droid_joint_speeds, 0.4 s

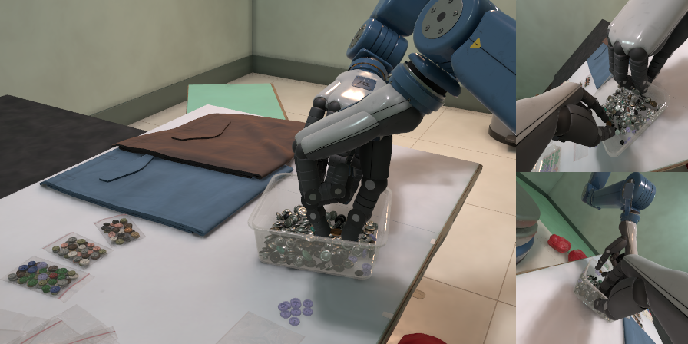R joints 77 21 -138 77 -151 -37 -157, 606 23 48, 5 45 -89, -28 86 42, 0, tips 21 56 177, 30 75 178, 5 76 177, -17 78 173, -40 74 155. L joints 5 24 -40 114 -10 -87 48, 557 161 66, -7 17 -98, -99 -13 5, 0, tips 32 -52 178, 31 -87 179, 8 -57 91, -14 -53 84, -30 -54 78. Torso joints 99. Camera 341 717 430, 46 -77 -44, -85 -52 1

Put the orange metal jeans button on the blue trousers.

[0.00, 0.00, 0.00, 0.00, 0.00, 0.00, 0.00, 1.00, 0.000, 0.000, 0.000, 0.000, 0.000, 0.000, 0.000, 0.000, 0.000, 0.000, 0.000, 0.000, 0.000, 0.000, 0.000, 0.13, -0.01, 0.03, 0.10, 0.10, -0.20, -0.08, 1.00, 0.000, 0.000, 0.000, 0.000, 0.000, 0.000, 0.000, 0.000, 0.000, 0.000, 0.000, 0.000, 0.000, 0.000, 0.000, 0.001]
